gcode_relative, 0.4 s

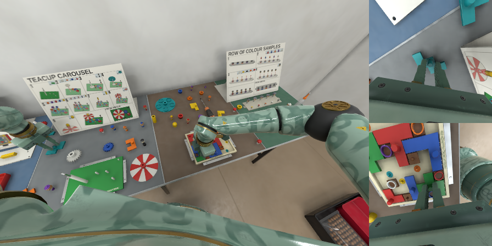R 382 -20 30, 1 -1 -100, -86 -50 0, 11. L 280 708 27, -1 0 -100, 97 -25 -1, 20. Base. Camera 132 14 583, 59 11 -80, 19 -98 0

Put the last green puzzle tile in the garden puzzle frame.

T1 G91 G1 X0.1 Y0.1 Z-0.8 A0.0 B0.0 C0.0 S20.8
T2 G91 G1 X0.2 Y-0.1 Z-2.2 A0.0 B0.0 C0.0 S0.0
